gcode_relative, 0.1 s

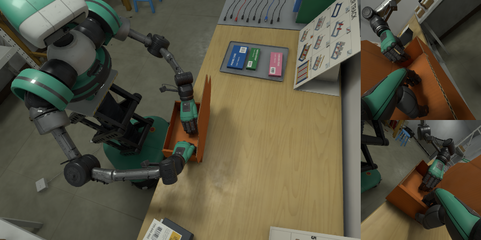R 538 -191 46, 10 12 -99, -12 99 11, 4, tips 16 38 124, 21 57 125, 5 57 124, -12 59 120, -28 59 109. L 505 -26 17, 15 2 -99, -22 98 -1, 63, tips 9 -10 124, 18 -90 125, 4 -88 125, -12 -89 122, -27 -88 109. Base. Camera 744 -468 889, -29 44 -85, 94 31 -15

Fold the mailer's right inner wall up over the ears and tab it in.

T1 G91 G1 X0.0 Y0.1 Z1.0 A0.0 B0.0 C0.0 S0.4
T1 M100 (thumb) -0.1 -2.2 1.1
T1 M100 (index) 0.6 1.0 0.1
T1 M100 (ring) 0.0 0.9 0.0
T1 M100 (little) 1.0 0.4 -0.1
T2 G91 G1 X-0.1 Y-0.2 Z7.2 A0.0 B0.0 C0.0 S87.7
T2 M100 (thumb) -0.3 1.6 -0.7
T2 M100 (index) -0.4 -1.6 -0.7
T2 M100 (middle) 0.0 -1.8 0.1
T2 M100 (ring) 0.0 -1.8 0.1
